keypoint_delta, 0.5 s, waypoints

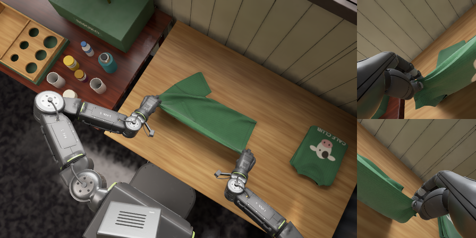R 279 1128 50, 18 94 29, 48 -35 80, 0, tips 11 42 100, 15 51 105, 3 49 105, -10 44 102, -23 46 92. L -90 1127 273, 18 94 30, -48 35 -81, 0, tips 13 -41 102, 20 -51 107, 3 -49 106, -10 -41 102, -23 -44 92. Base. Camera 1248, 0 98 18, 100 0 0

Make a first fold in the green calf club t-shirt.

R477559463496503493497504493t506522486i502480491m501491495r500500500l500500500 L477560463496501493496502494t505474483i496523490m501511494r500500500l500500500 B500500500
